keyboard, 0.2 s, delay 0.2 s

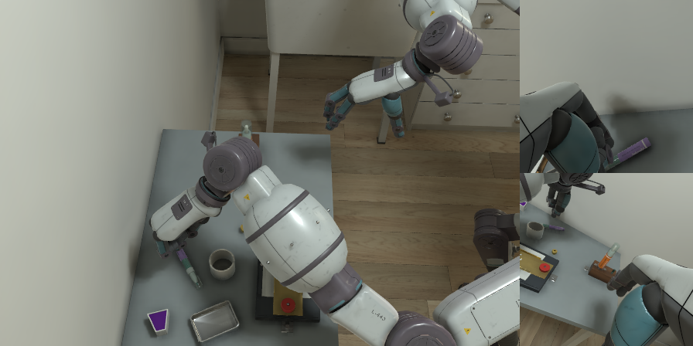R 221 877 756, 0 100 0, -98 0 20, 119, tips 21 -14 152, 30 130 154, 6 130 155. L -159 983 534, 0 100 0, 87 0 49, 0, tips 30 -55 106, 25 -66 155, 8 -55 93. Base. Camera 1054, 0 81 59, 100 0 0

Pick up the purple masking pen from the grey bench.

L> z83 thumb -1 18 -1 index 0 -9 -3
